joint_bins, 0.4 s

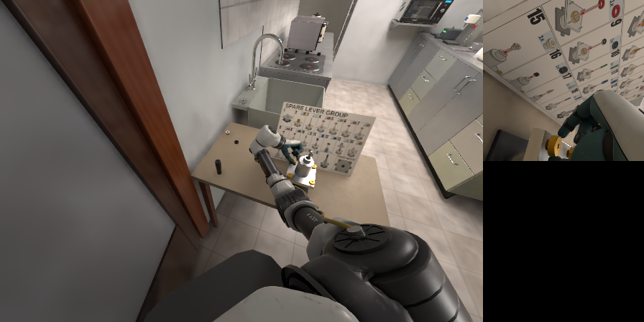R joints 32 21 62 -37 -101 39, 414 -540 92, -62 -25 -74, 35 -94 3, 13, tips 14 27 124, 15 65 125, 6 44 74, -10 41 66, -21 39 60. Torso joints 333. Base. Head -29 46. Camera 81 -45 672, 58 -33 -74, -48 -88 2

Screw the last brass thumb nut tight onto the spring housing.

131 120 127 122 125 130 26 128 128 128 128 128 128 128 128 128 128 128 128 128 128 128 128 128 128 128 128 128
